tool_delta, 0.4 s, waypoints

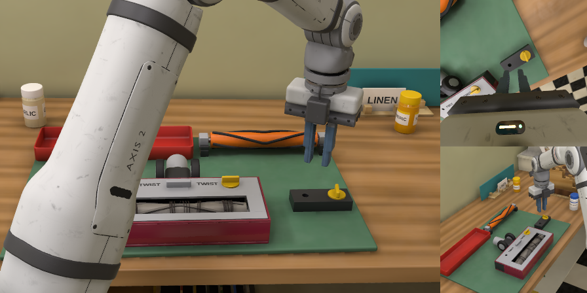R 175 480 883, 1 100 0, 92 -1 -39, 18. Base. Camera 587, 2 47 88, 100 -3 0

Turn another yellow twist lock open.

R461428498500500572500 B500500500
